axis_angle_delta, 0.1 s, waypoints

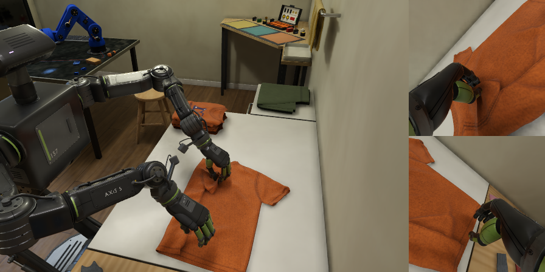R 598 -148 94, 0 -1 -100, 100 -5 0, 35, tips 15 22 124, 21 72 125, 4 72 125, -13 73 122, -28 75 109. L 592 143 35, -1 0 -100, -99 17 1, 0, tips 16 -43 122, 21 -58 125, 4 -57 125, -13 -56 122, -28 -58 110. Base. Camera 771 -657 776, -22 80 -56, 97 26 -2

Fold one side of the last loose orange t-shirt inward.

right position: 0.0 0.0 0.0; gripper: 3.5; thumb: 0.0 0.0 0.0; index: 0.0 -0.1 0.0; middle: 0.0 0.0 0.0; ring: 0.0 -0.1 0.0; little: 0.0 -0.1 0.0
left position: 0.4 0.0 0.0; rotation: -0.01 -0.50 0.87 0.7; gripper: 2.1; thumb: -0.1 1.5 0.3; index: 0.0 -0.5 0.0; middle: 0.0 -0.7 0.1; ring: 0.0 -0.8 0.0; little: 0.0 -0.7 0.0
base: 0.0 0.0 0.0
